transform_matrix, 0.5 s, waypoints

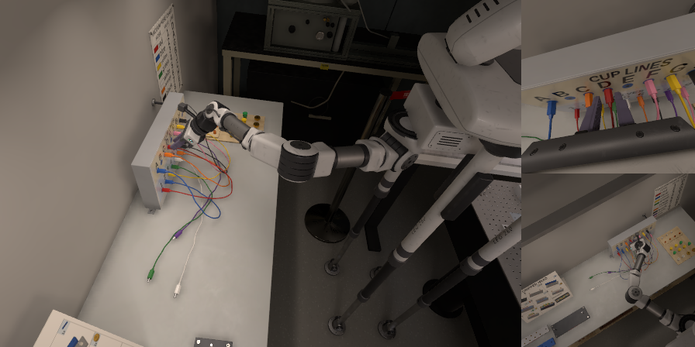R 964 -83 987, 71 1 -71, 0 -100 -1, 25. Base. Camera 645 717 1760, 0 -67 -74, -99 -9 9
matrix: 0.707 0.005 0.707 0.964 -0.002 -1.000 0.009 -0.083 0.707 -0.008 -0.707 0.987; gripper: 0.025
base: 0.000 0.000 0.000

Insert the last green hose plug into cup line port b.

matrix: 0.689 0.243 0.683 0.937 0.169 -0.970 0.175 0.004 0.705 -0.005 -0.710 1.036; gripper: 0.033
